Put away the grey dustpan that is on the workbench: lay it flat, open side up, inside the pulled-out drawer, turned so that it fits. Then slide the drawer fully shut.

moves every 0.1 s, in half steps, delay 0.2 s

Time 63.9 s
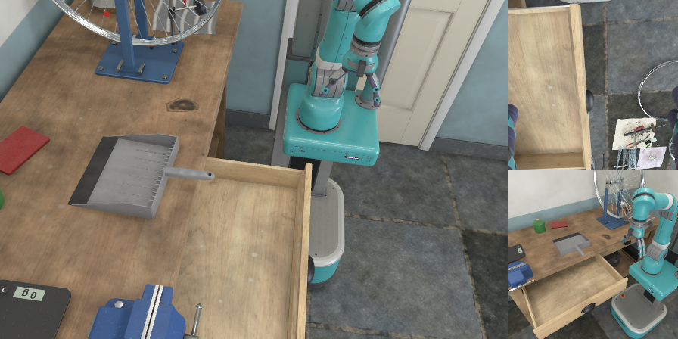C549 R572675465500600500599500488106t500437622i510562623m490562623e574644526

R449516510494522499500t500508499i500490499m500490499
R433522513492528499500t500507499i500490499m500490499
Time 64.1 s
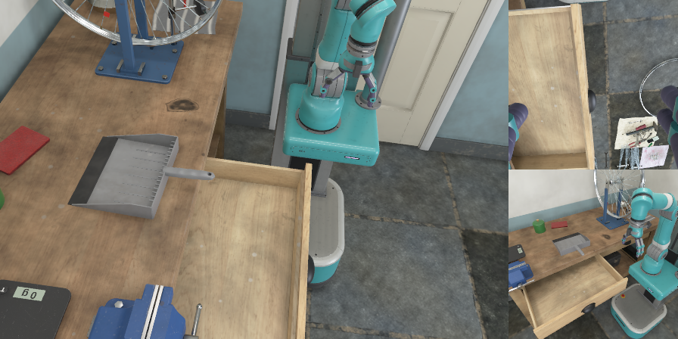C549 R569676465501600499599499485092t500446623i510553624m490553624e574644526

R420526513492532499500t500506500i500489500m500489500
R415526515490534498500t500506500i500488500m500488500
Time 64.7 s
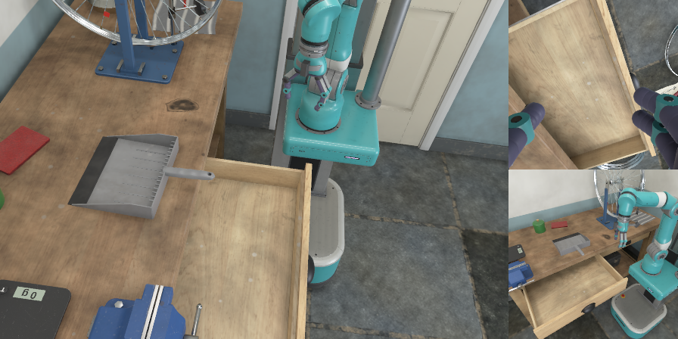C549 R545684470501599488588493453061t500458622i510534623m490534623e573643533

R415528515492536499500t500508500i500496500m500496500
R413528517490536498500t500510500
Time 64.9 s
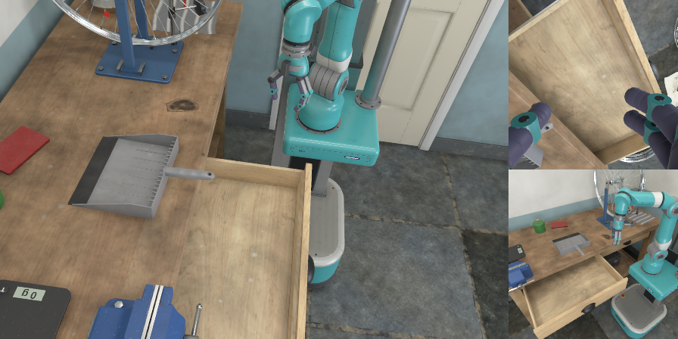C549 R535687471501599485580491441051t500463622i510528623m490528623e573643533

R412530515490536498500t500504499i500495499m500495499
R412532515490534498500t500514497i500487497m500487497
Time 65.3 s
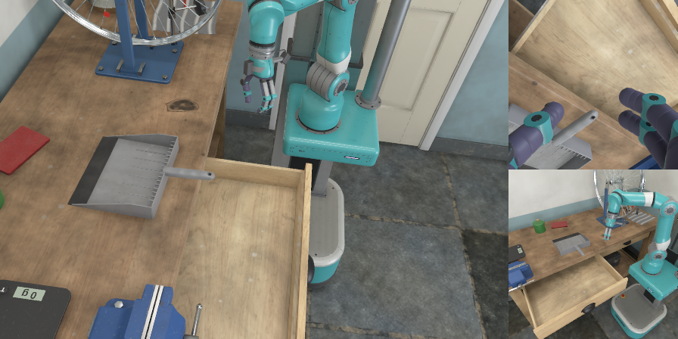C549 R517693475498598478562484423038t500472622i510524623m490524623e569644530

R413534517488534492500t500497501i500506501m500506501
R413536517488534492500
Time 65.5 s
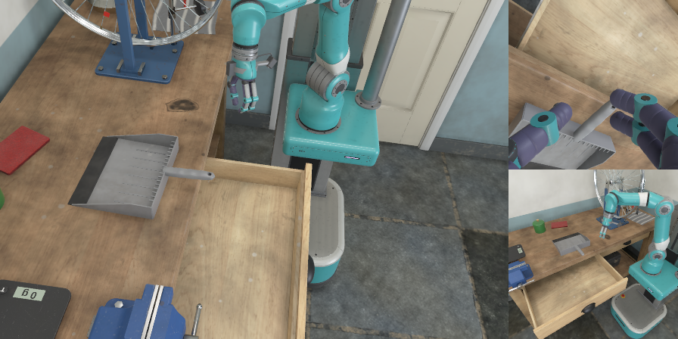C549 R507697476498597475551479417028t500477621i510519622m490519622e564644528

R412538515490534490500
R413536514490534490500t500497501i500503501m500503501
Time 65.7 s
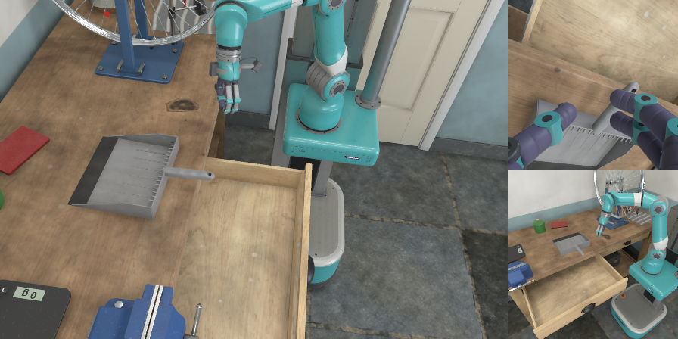C549 R498701478498596471539474412026t500479621i510520622m490520622e558645526

R415536515489534493500
R413536517489534493500
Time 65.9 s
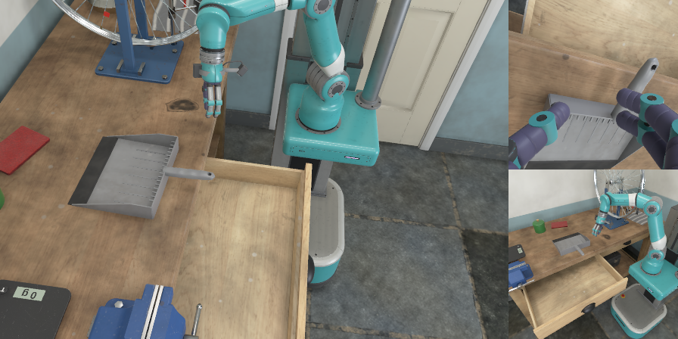C549 R488705479498594467526469409034t500475622i510524623m490524623e551648525

R413536517490534490500
R419534514490532490500
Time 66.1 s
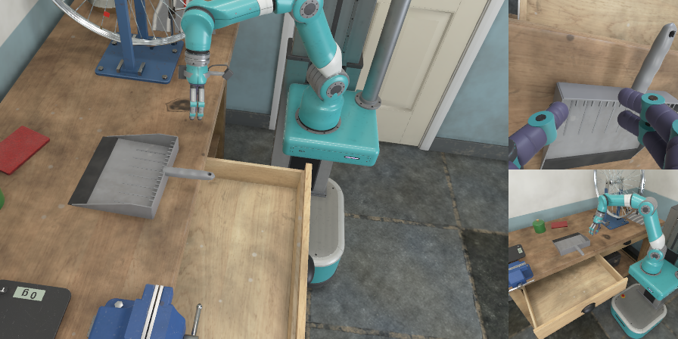C549 R479709481497593464514464408036t500475622i510524623m490524623e544650524

R432530511489528493500
R448522509492520496500
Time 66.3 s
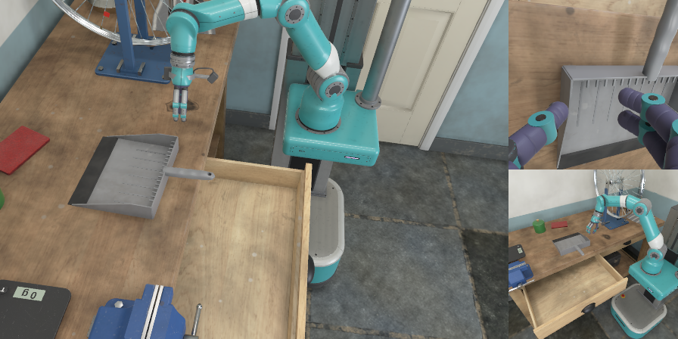C549 R469713483496592461500461408036t500474622i510525623m490525623e537655524

R464514506496514498500
R480508504499508498500
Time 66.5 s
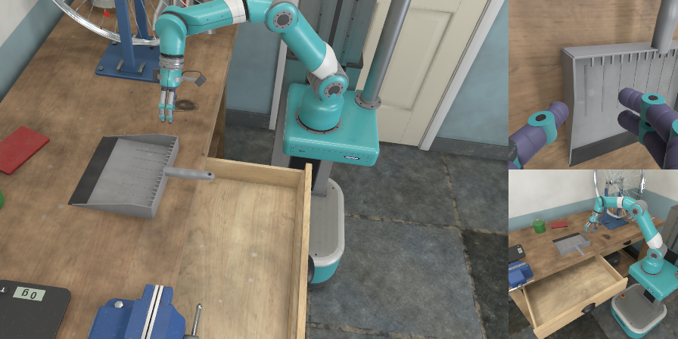C549 R463716484495590458491457410036t500474622i510525623m490525623e531659524

hold
hold
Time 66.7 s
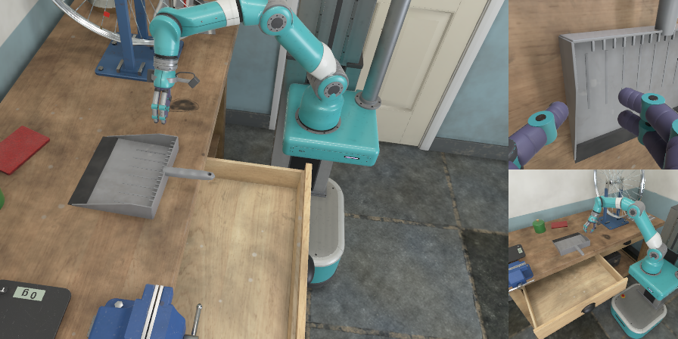C549 R459717485494590457486456411036t500474622i510525623m490525623e527661524

hold
hold
R500510497
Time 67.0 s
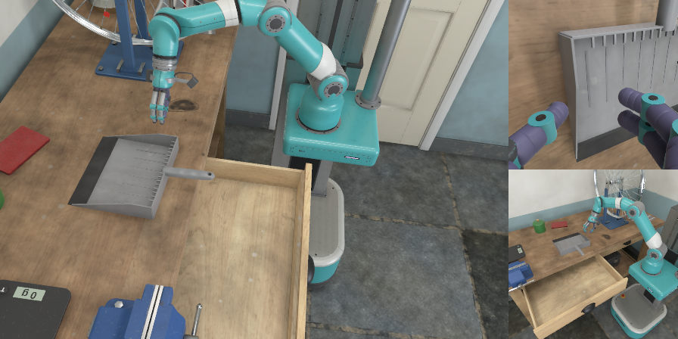C549 R459717485493590457486456411036t500474622i510525623m490525623e526662524

R498520494
R498534491t500505499i500496499m500496499
R500546490t500503500i500497500m500497500
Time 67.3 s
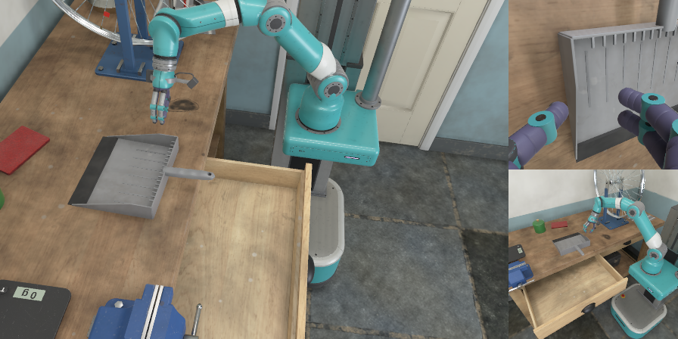C549 R459718484493590457486456411036t500474622i510525623m490525623e527662524

R499552493498500501500t500505500i500495500m500495500
R499554496t500504499
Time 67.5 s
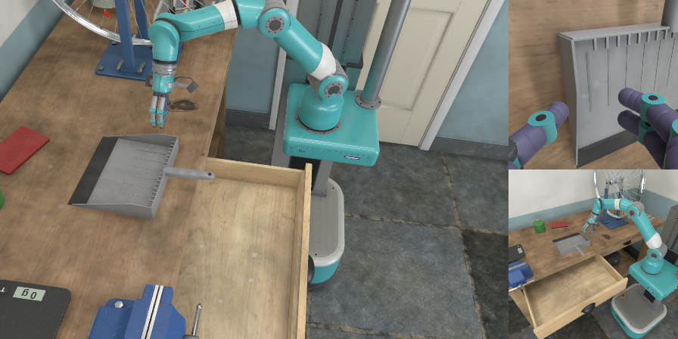C549 R459721483494590457486456411035t500475622i510524623m490524623e526663523

R500546497t500515495i500489497m500489497
R500536497t500504500i500495500m500495500
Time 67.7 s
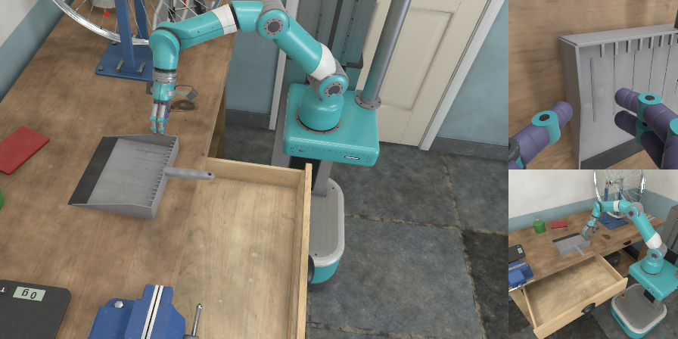C549 R459727483493590457486456411029t500478622i510522623m490522623e525663523

R500524500i500499500m500499500
R500516500t500503500i500496500m500496500
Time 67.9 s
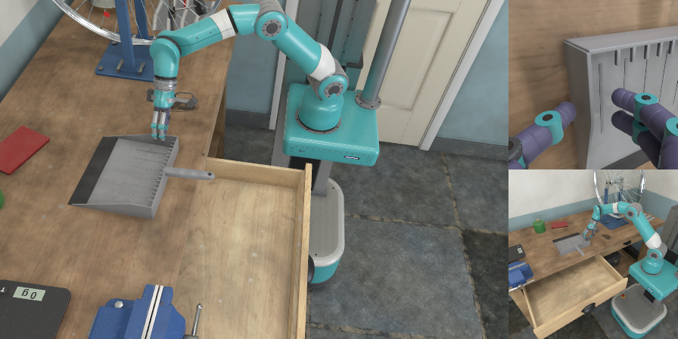C549 R458732482493590456486456411022t500482621i510518623m490518623e524664522

R500508500t500499502i500500501m500500501
Rt500505499i500496499m500496499
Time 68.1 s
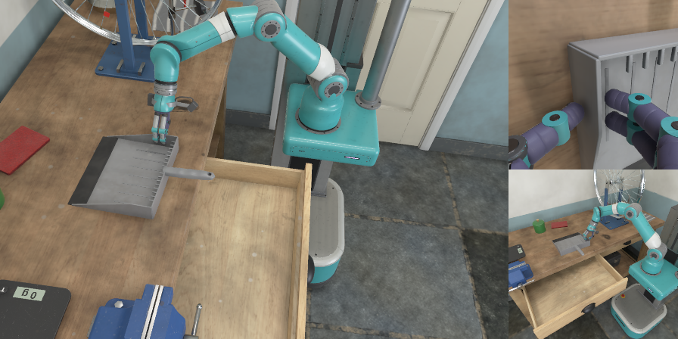C549 R458735482493590456486456411016t500485621i510515622m490515622e523665522

R500500500t500497501i500501501m500501501
Rt500504501i500496501m500496501
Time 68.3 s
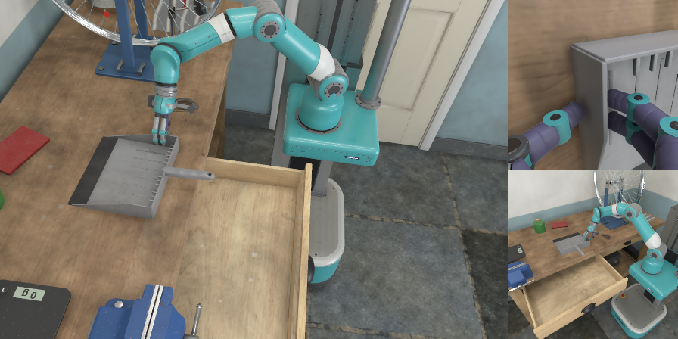C549 R459736482493590456486456411013t500487621i510514622m490514622e523665522

Rt500503501i500497501m500497501
Ri500495500m500495500
Rt500499500i500494500m500494500
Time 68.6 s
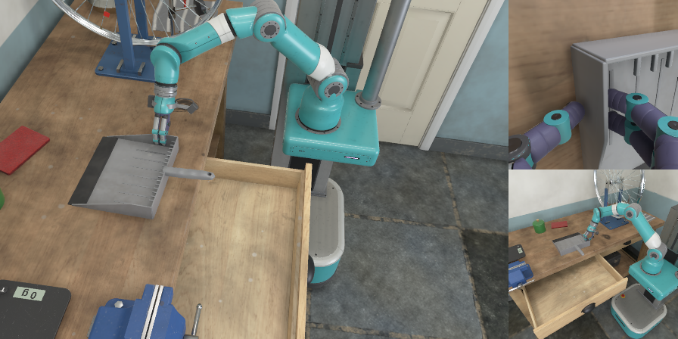C549 R459736482493590456486456411013t500486622i510514623m490514623e523665522

Ri500494500m500494500
Ri500495500m500495500
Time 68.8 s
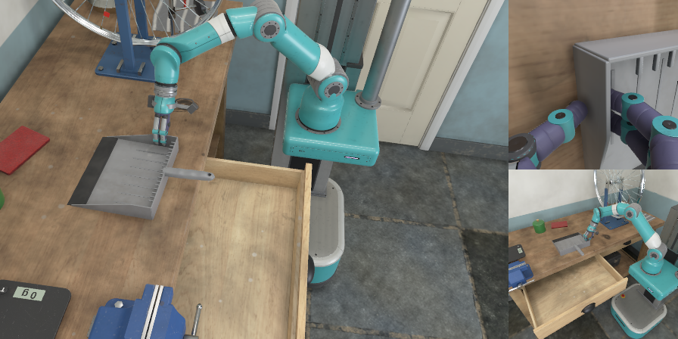C549 R459736482493590456486456411008t500489623i510511623m490511623e523665522

Rt500504499i500497499m500497499
Rt500515494i500491495m500491495
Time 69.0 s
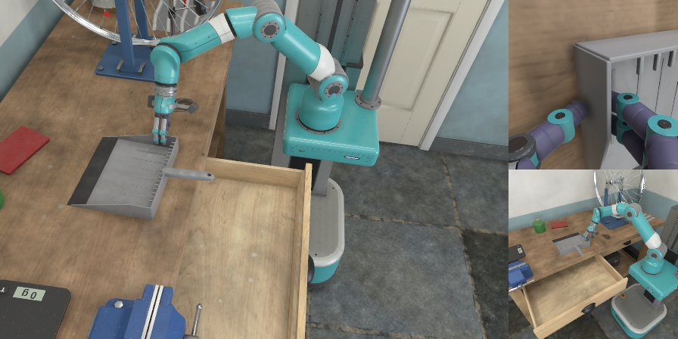C549 R459736482493590456486456411005t500488622i510508624m490508624e523665522

Rt500525486i500483490m500483490
Rt500530479i500478485m500478485
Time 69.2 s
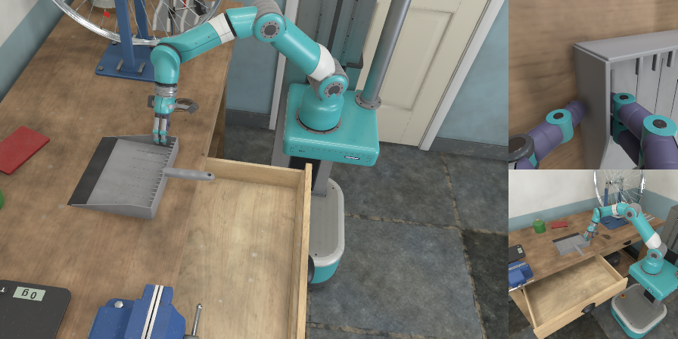C549 R459736482493590456486456411004t500488622i510506624m490506624e523665522

Rt500528481i500478486m500478486
Ri500477486m500477486
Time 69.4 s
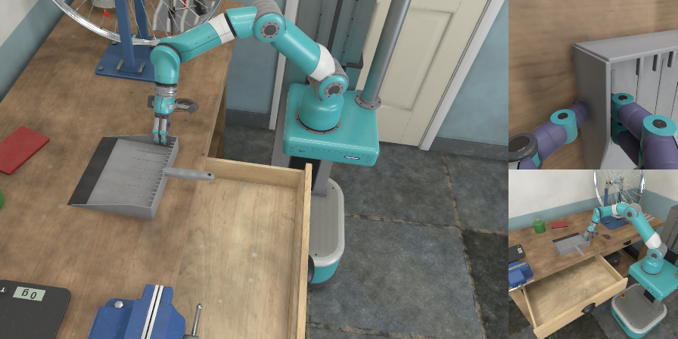C549 R458737482493590456486456411000t500492621i510504622m490504622e523665522

hold
R500494500
R500484500
R500468500
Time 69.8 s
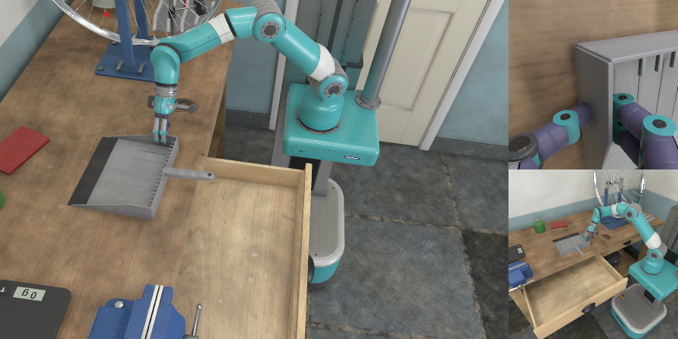C549 R458737482493590456486456411000t500493620i510504622m490504622e523665522

R500452500
R504438499500502500500
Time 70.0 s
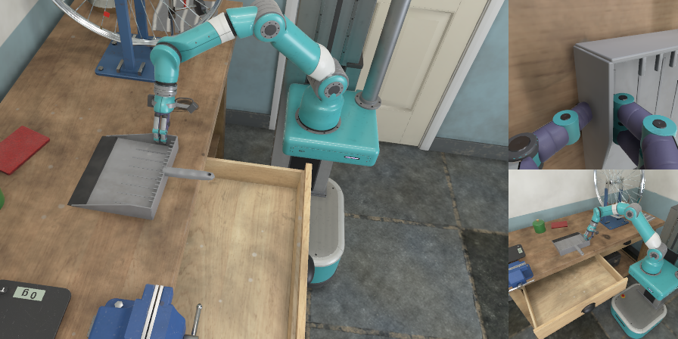C549 R458735482493590456486456411000t500493620i510504622m490504622e523665522

R512430496500506500500t500525483i500476485m500476485
R524434488500510500500
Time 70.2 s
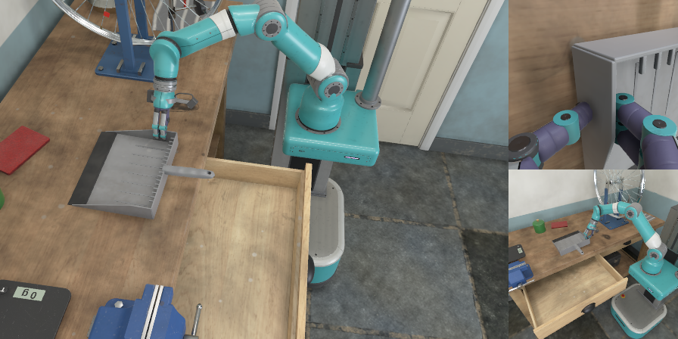C549 R458730482493590457486456411000t500493620i510505623m490505623e524664522

R539446478502518499500t500525484i500475484m500475484
R556462467503526497500
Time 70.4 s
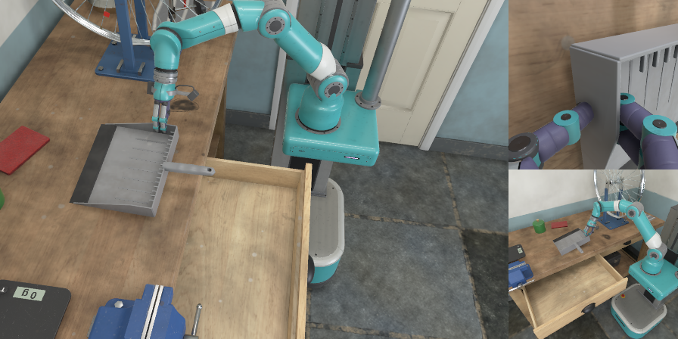C549 R460723482492590457484456411000t500494620i510505623m490506623e527662523

R571474460503532497500
R578482457503534497500
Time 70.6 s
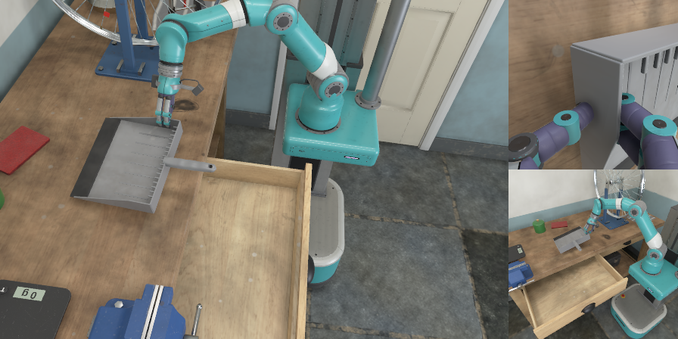C549 R463717480490591459478457412000t500494620i510505623m490506623e532658522

R580484456503536497500
R581484454503538497500
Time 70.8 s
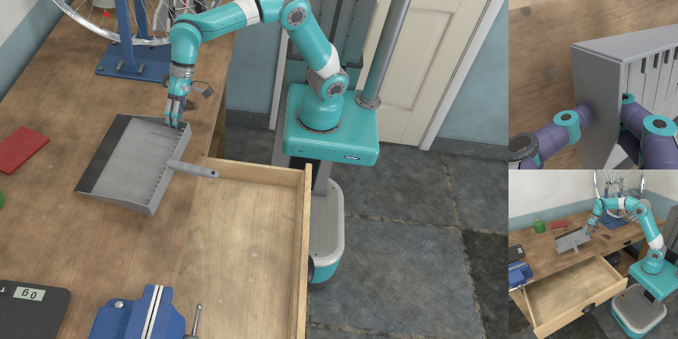C549 R471714475486591462468459414000t500494620i510505623m490506623e539653521

R581484454503538497500t500524485m500474483
R583486456503538497500
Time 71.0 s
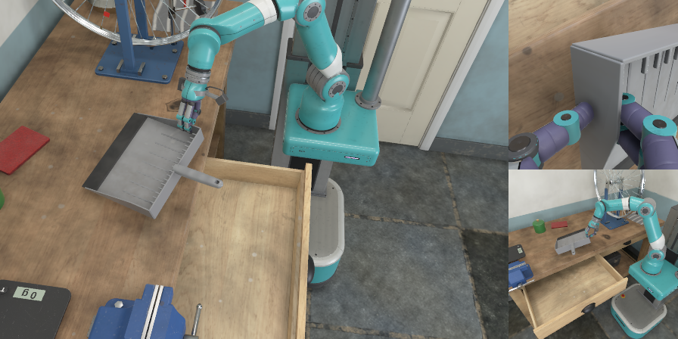C549 R479713471482592466456461419000t500494620i510505623m490506623e547650521

R581486454503538497500
R580488456502538499500
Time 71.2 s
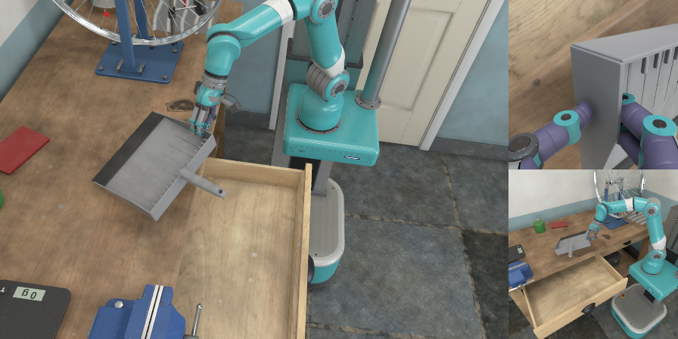C549 R488711466479593470445463425000t500494620i510505623m490505623e553648520

R580494456500538500500
R581502454498538501500
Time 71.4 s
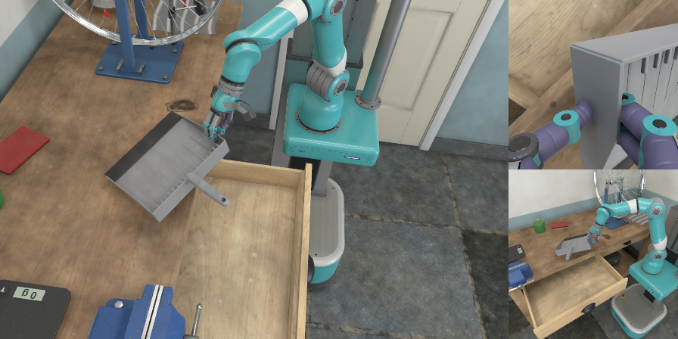C549 R497710461476594475434465433000t500494620i510505623m490505623e558647520

R581508454498538504500
R581512454498538504500
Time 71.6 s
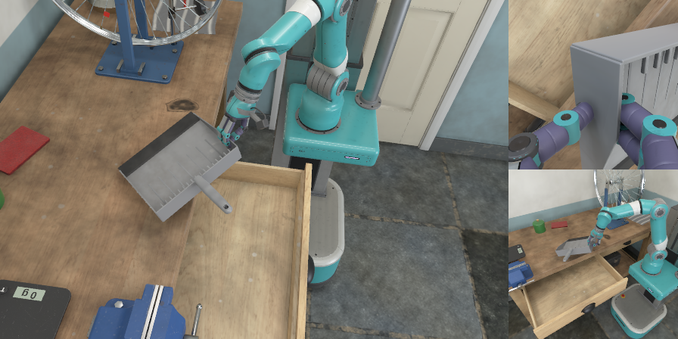C549 R506709456473594480426466443000t500494620i510505623m490505623e562646519

R581514454499538506500i500474483m500474482
R581516454498538507500
